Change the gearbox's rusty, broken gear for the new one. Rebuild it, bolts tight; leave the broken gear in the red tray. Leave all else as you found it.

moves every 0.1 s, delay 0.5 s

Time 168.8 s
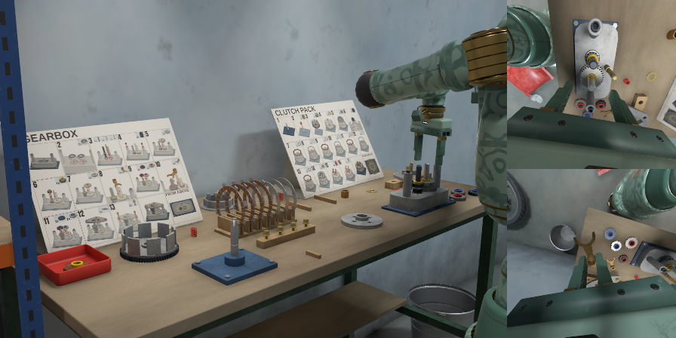C513 R678564698500600500467500406017e749504687 L621575650500600501447499585067e568520602

R467506480 L460495465499497500500
R459508475 L460495465499497500500
R454508472 L460494466499497500500
R454508471 L460494466499497500500e480497452
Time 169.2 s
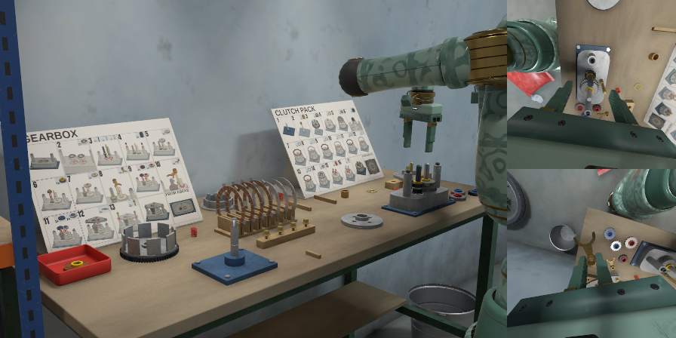C513 R676564697500600500466500406017e748504688 L608569640500600501444499583067e555516590

R454508471 L461494466499497500500e483499449
R454508472499499501500 L461495465499497500500
R454508472 L460494465499497500500
R454508472 L461495465499497500500
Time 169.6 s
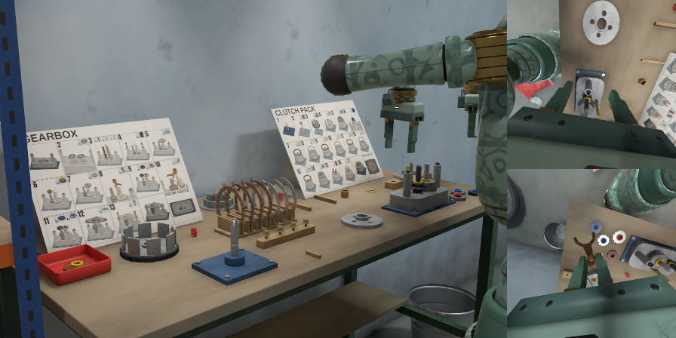C513 R657568685501600500467501406017e731506696 L590567624500600501440499580067e543513571

R453508472 L461495466499497500500
R454508472 L463495468499497500500
R455508472 L470495474500497500500
R458507474 L479496481
